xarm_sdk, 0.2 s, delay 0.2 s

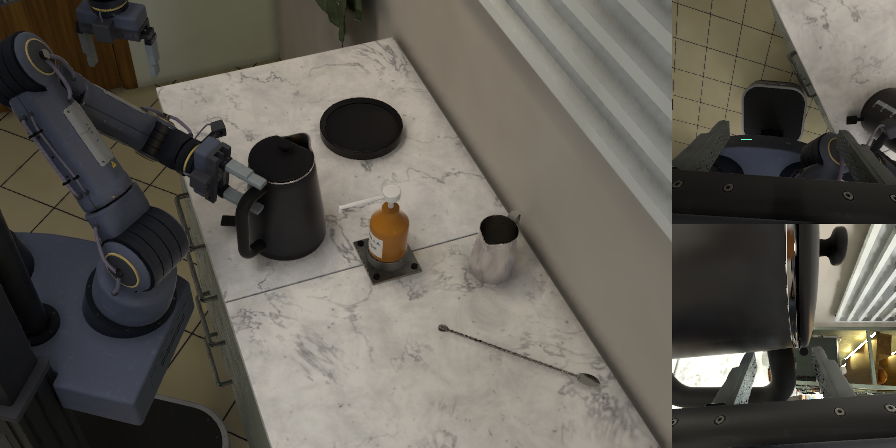R 232 -337 1080, -28 -95 -14, 1 -15 99, 56. L 375 -48 1203, 0 0 -100, 0 -100 0, 110. Camera -721 -723 2157, 64 16 -75, 25 -97 0
right.set_servo_cartesian([232.0, -337.5, 1079.6, 98.1, 2.9, -15.9])
right.set_gripper_position(436)
left.set_servo_cartesian([374.6, -47.6, 1202.8, -179.9, 0.1, 0.0])
left.set_gripper_position(850)

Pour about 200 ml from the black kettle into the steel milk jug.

right.set_servo_cartesian([231.8, -338.1, 1079.4, 98.1, 2.8, -15.9])
right.set_gripper_position(127)
left.set_servo_cartesian([374.5, -47.4, 1202.7, -179.9, 0.1, 0.0])
